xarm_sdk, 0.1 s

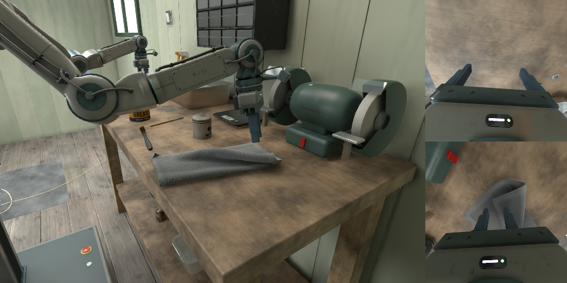R 661 -561 69, 8 -19 -98, -75 -66 7, 32. L 685 464 66, 0 0 -100, 0 -100 0, 110. Camera 230 -1034 327, 48 78 -40, 85 -53 -1
right.set_servo_cartesian([660.6, -560.8, 68.8, 176.0, -11.2, -47.9])
right.set_gripper_position(248)
left.set_servo_cartesian([684.9, 463.5, 66.0, -180.0, 0.1, 0.0])
left.set_gripper_position(850)

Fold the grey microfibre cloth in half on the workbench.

right.set_servo_cartesian([678.9, -571.7, 65.2, 180.0, -9.8, -55.7])
